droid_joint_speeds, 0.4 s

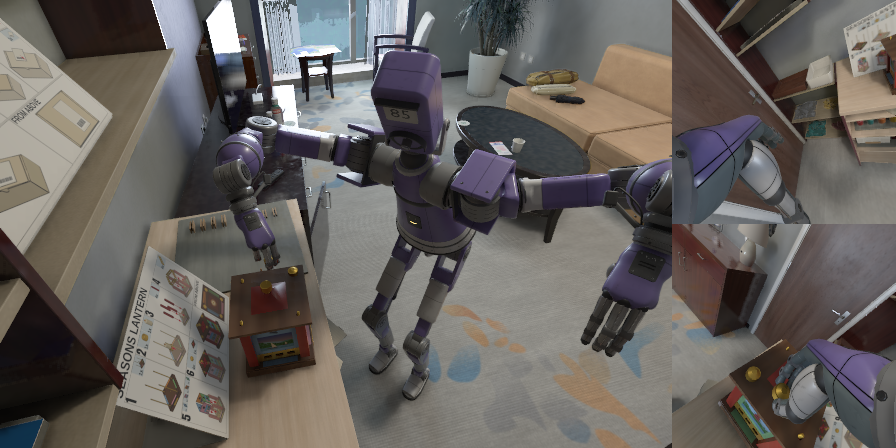R joints 139 55 -101 99 122 -64 -30, 500 -154 253, -2 -2 -100, 33 94 -2, 18, tips 15 31 123, 24 65 125, 6 64 124, -11 43 56. L joints 92 121 -37 106 115 -78 -4, 301 500 367, 0 0 -100, -100 0 0, 96, tips 15 12 123, 21 -106 124, 4 -106 125, -13 -107 122. Torso joints 424. Base. Camera 860 422 893, -57 -53 -63, -66 75 -4

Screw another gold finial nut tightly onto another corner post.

[-0.06, -0.74, 0.15, -0.61, 0.21, -0.13, -0.21, 0.97, 0.000, 0.000, 0.000, 0.000, 0.000, 0.000, 0.000, 0.000, 0.000, 0.000, 0.000, 0.000, 0.00, 0.00, 0.00, 0.00, 0.00, 0.00, 0.00, 0.00, 0.000, 0.000, 0.000, 0.000, 0.000, 0.000, 0.000, 0.000, 0.000, 0.000, 0.000, 0.000, 0.001, 0.000, 0.000, 0.000]
